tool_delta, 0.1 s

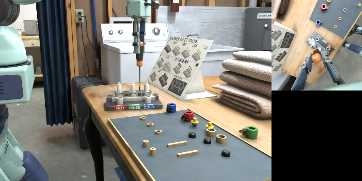R 14 109 1116, 0 100 1, -46 1 -89, 32. Camera 1112, 0 25 97, 100 0 0

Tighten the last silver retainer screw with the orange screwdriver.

R500499505500501548468
